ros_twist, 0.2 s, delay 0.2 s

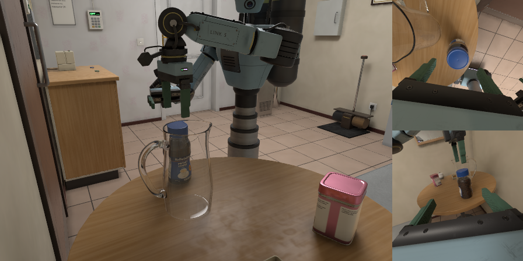R 462 158 165, 20 97 -11, 98 -20 0, 110. L 539 390 215, -1 -1 -100, 4 -100 1, 97. Camera 810 1028 402, -43 -83 -34, -89 46 -1

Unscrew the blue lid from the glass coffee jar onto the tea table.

right_twist: {linear: {x: 0.000, y: 0.000, z: 0.000}, angular: {x: 0.00, y: 0.00, z: 0.00}}
right_gripper: {position: 0.110}
left_twist: {linear: {x: 0.001, y: 0.000, z: -0.003}, angular: {x: 0.00, y: 0.00, z: 0.00}}
left_gripper: {position: 0.097}
